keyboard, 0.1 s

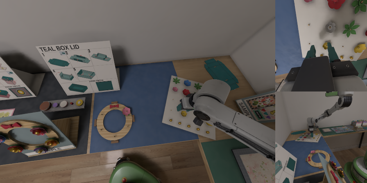R 259 515 125, 0 100 0, 100 0 -3, 42. Base. Head 29 66. Camera 575, 0 91 41, 100 0 0

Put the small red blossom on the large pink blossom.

> d23 w1 e1
